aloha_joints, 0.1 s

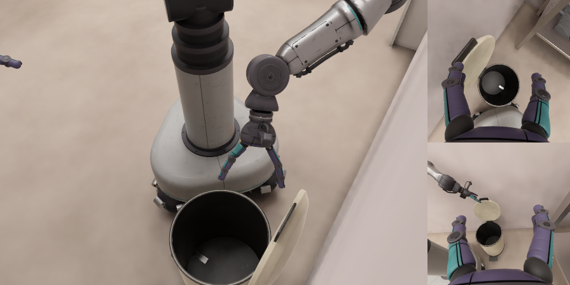R joints 130 116 64 107 -41 -61 29, 289 -340 858, 66 70 -27, 72 -69 -2, 83, tips 0 -50 96, 8 49 97, -8 49 97. L joints 85 21 68 98 39 49 -2, 413 6 667, 58 -28 -77, -29 -95 13, 83, tips 0 50 96, 8 -49 97, -8 -49 97. Torso joints 135. Camera 710 -94 1214, -57 8 -82, 22 97 -6
[1.487, 0.370, 1.185, 1.706, 0.679, 0.858, -0.027, 1.00, 0.000, 0.050, 0.096, 0.008, -0.049, 0.097, -0.008, -0.049, 0.097, 2.268, 2.018, 1.110, 1.865, -0.710, -1.057, 0.499, 1.00, 0.000, -0.050, 0.096, 0.008, 0.049, 0.097, -0.008, 0.049, 0.097, 0.135]

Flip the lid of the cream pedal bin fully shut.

[1.481, 0.350, 1.187, 1.678, 0.694, 0.867, -0.021, 1.00, 0.000, 0.050, 0.096, 0.008, -0.049, 0.097, -0.008, -0.049, 0.097, 2.268, 2.018, 1.111, 1.866, -0.710, -1.057, 0.499, 1.00, 0.000, -0.050, 0.096, 0.008, 0.049, 0.097, -0.008, 0.049, 0.097, 0.135]
